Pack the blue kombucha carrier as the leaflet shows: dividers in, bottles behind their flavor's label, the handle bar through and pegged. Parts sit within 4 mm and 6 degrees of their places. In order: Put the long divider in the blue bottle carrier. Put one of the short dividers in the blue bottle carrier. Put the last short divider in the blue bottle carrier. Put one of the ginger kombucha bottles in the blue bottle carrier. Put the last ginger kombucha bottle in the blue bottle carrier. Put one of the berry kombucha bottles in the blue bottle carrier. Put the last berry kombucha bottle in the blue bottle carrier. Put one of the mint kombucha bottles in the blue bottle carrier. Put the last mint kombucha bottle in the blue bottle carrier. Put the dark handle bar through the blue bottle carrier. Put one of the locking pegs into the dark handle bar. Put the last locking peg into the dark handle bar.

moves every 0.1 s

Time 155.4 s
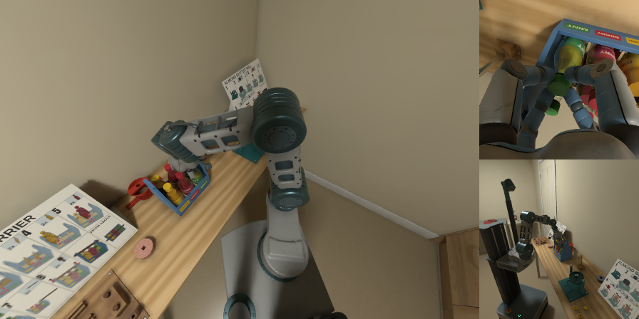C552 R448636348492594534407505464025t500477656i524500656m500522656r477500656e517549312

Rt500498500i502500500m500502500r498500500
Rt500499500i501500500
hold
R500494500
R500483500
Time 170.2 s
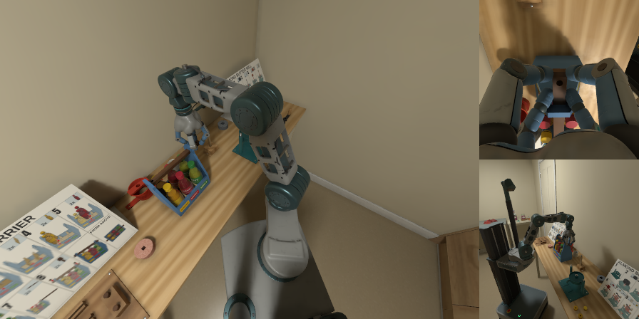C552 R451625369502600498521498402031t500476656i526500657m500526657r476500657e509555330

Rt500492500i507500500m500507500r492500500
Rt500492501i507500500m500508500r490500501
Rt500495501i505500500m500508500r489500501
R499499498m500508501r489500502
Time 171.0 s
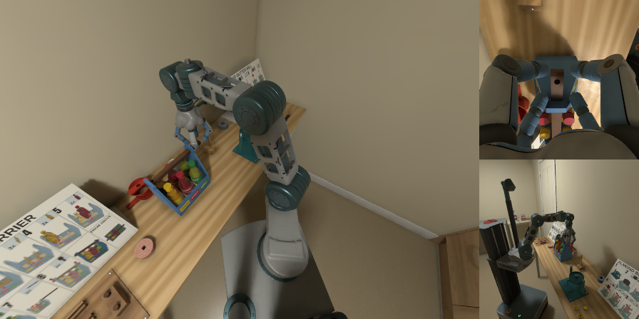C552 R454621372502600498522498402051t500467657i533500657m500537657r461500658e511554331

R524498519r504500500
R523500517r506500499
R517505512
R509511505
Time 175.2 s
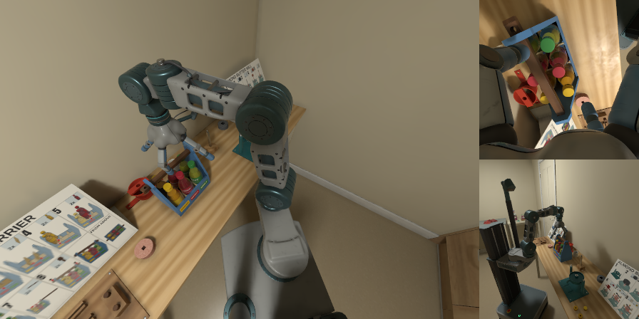C552 R443610337501600499480499402108t500437658i624500638m500564658r376500638e511548316

R475501451499516500500t500512500m500488500
R475505451500516500500t500512500m500488500
R474508451500517500500t500512500m500488500
R474510451500517500500t500512500m500488500
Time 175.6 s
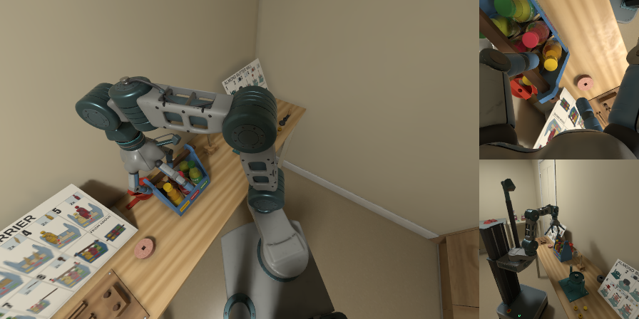C552 R432612317501600499457499410080t500452658i624500638m500550658r376500638e504548310

R474513452500517500500t500513500m500488500
R474516453500518500500t500513500m500487500
R473518455500518500500t500513500m500487500
R473521456500518501500t500513500m500487500
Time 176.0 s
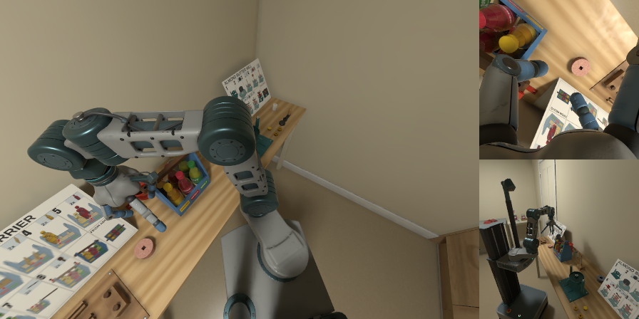C552 R421618296501600499435500424049t500468658i624500638m500536658r376500638e492549303

R473523457500518501500t500506500m500487500
R474525458500518500500t500506500m500494500
R474527460499517500500m500494500
R474530461500516501500t500506498i498500501m500494497r501500500
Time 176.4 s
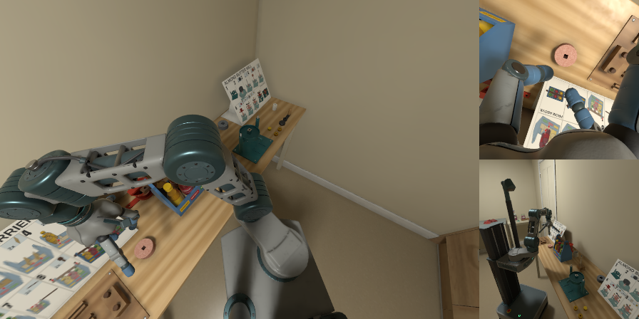C552 R410629278501600500417501444030t500477658i624500638m500525658r376500638e479552295

R475531462500516501500t500501499i499500500m500498499r500500499
R475532462500515501500m500499500r500500499
R476534462500514501500t500498501i501500499r499500500
R479535463500512501500i499500501r501500501
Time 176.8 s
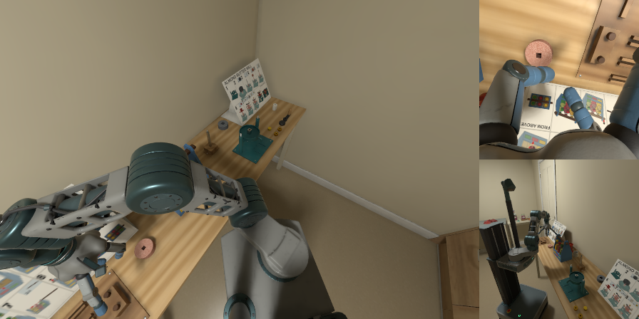C552 R399643262501600500407501464026t500478657i623500638m500523657r376500638e465559284

R480536463500511501500r500500501
R482536464500510501500i499500501
R485535466500508501500
R490528473500505501500
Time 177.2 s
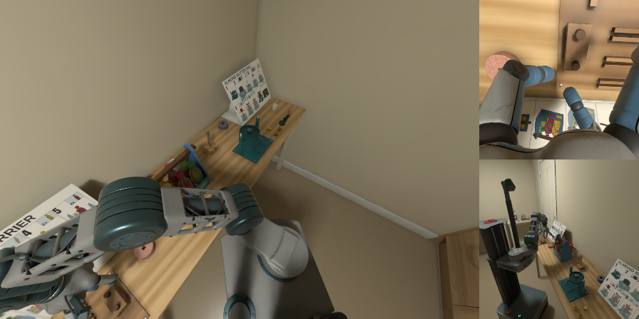C552 R392658247501600501403501478026t500477658i623500639m500523657r376500638e454568272

R493520481499503501500i501500500
R496510490499502501500
R499503497i501500499
hold
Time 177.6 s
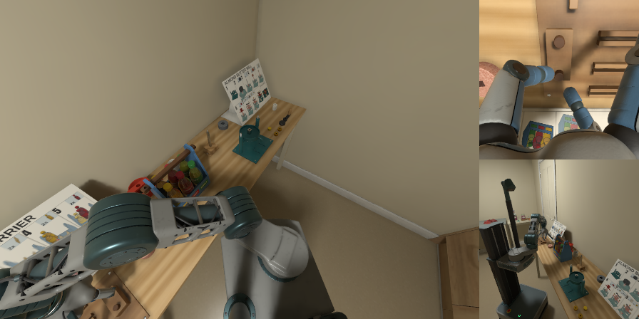C552 R390664241501600500402501481026t500477658i624500638m500523657r376500638e450571269

hold
hold
R500507500
R499514500
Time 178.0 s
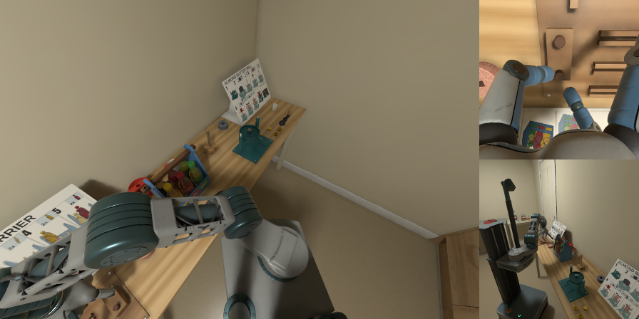C552 R390665241500600500402500481026t500477658i624500638m500523657r376500638e450571269

R499516500
R500512500500499501500
R501507501
hold
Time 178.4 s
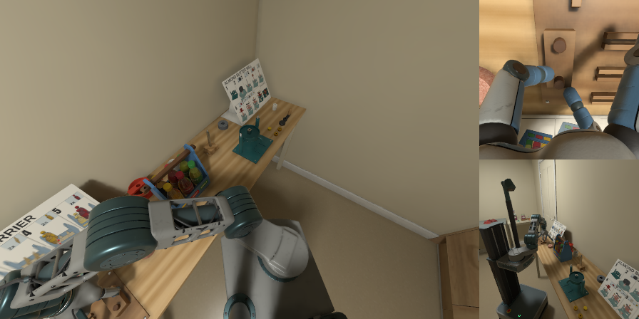C552 R390670241500600500402500480026t500477658i624500638m500523657r376500638e449573268

R500500500
hold
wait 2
R499500499t500506500m500495500
hold
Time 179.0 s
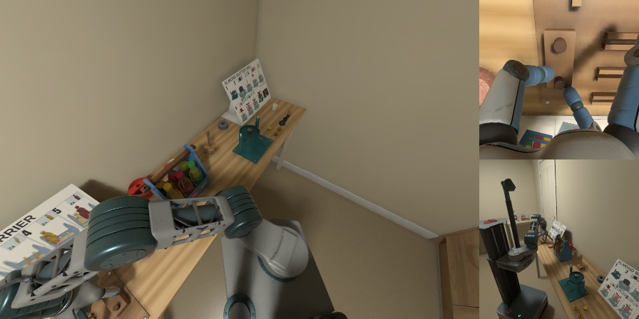C552 R389670241499600500402499480024t500478658i624500638m500522658r376500638e449573268

Rt500506500m500495500
Rt500506500m500495500
Rt500506500m500495500
Rt500501499m500499499
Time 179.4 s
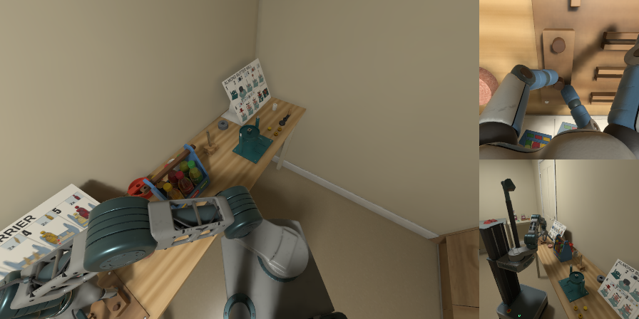C552 R389670241499600500402500480013t500485658i624500638m500517658r376500638e449573268

R500500500t500503498i499500501m500494497
Rt500506496i495500504m500489494r504500504
R500498500i493500506m500490495r507500506
R500491500t500507497i493500506r507500506
